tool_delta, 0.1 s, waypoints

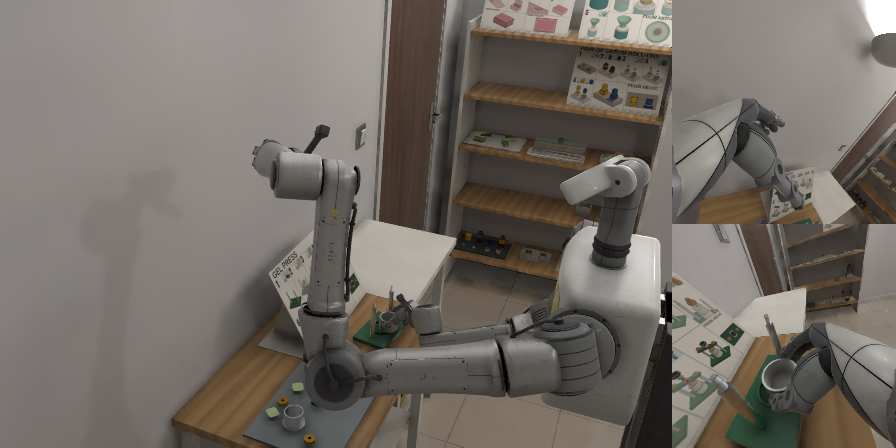R 197 1191 1763, -64 66 38, 52 1 86, 51, tips 13 16 134, 26 83 135, 7 84 135, -11 46 60. L -63 485 1257, 39 45 80, 85 16 -50, 104, tips 9 10 133, 25 -112 135, 7 -113 135, -11 -113 131. Base. Camera 1252, 1 44 90, 100 -3 0

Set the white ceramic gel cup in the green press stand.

R510500513501500499486t501518497i498491499m500491498r500499501 L499501500 B500500500
